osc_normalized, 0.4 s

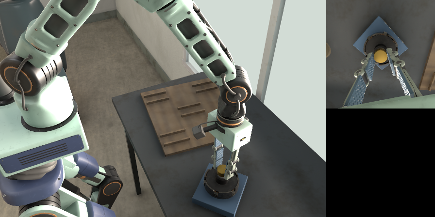R 426 -265 121, -1 0 -100, -18 98 0, 32. Base. Camera 94 -702 800, 27 71 -65, 92 -39 -5

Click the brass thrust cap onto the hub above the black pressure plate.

[-0.002, -0.004, -0.064, 0.000, 0.000, 0.000, 0.67, 0.000, 0.000, 0.000]
